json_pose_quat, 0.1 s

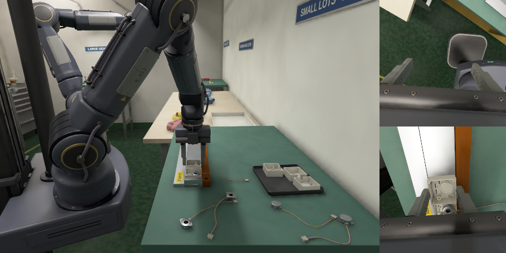R 385 -97 922, -1 -1 -100, 90 -43 0, 50. L 290 339 1184, 0 0 -100, 0 -100 0, 110. Base. Camera 106 -736 1259, 37 88 -29, 92 -39 -2
{"right": {"position": [0.385, -0.097, 0.922], "rotation": [0.001, 0.844, 0.536, -0.006], "gripper": 0.050}, "left": {"position": [0.290, 0.339, 1.184], "rotation": [0.001, 1.000, 0.000, -0.001], "gripper": 0.110}, "base": [0.000, 0.000, 0.000]}

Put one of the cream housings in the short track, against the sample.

{"right": {"position": [0.384, -0.100, 0.919], "gripper": 0.047}, "left": {"position": [0.289, 0.338, 1.184], "rotation": [0.000, 1.000, 0.000, -0.001]}, "base": [0.000, 0.000, 0.001]}
